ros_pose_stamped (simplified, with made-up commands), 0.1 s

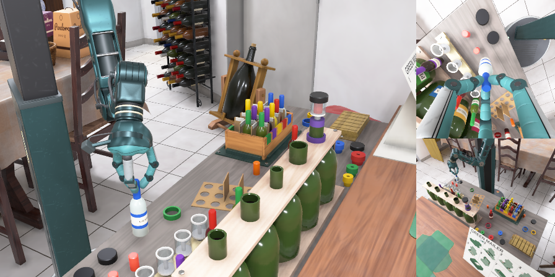R 10 -424 203, -1 0 -100, 51 86 0, 11, tips 0 -12 152, 13 7 151, -13 7 151. Base. Camera -242 -1294 751, 41 80 -44, 88 -47 -4
pose: {position: {x: 0.0097, y: -0.4240, z: 0.2027}, orientation: {x: -0.264, y: -0.964, z: 0.000, w: 0.003}}
gripper: {position: 0.0112}
thumb: {thumb_x: 0.0000, thumb_y: -0.0123, thumb_z: 0.1515}
index: {index_x: 0.0127, index_y: 0.0073, index_z: 0.1514}
middle: {middle_x: -0.0128, middle_y: 0.0074, middle_z: 0.1514}
base: {forward: 0.0000, left: 0.0000, turn_left: 0.000}

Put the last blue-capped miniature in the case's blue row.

pose: {position: {x: 0.0567, y: -0.3910, z: 0.2146}, orientation: {x: -0.213, y: -0.977, z: -0.001, w: -0.001}}
gripper: {position: 0.0099}
thumb: {thumb_x: 0.0000, thumb_y: 0.0091, thumb_z: 0.1384}
index: {index_x: -0.0132, index_y: -0.0080, index_z: 0.1320}
middle: {middle_x: 0.0133, middle_y: -0.0081, middle_z: 0.1321}
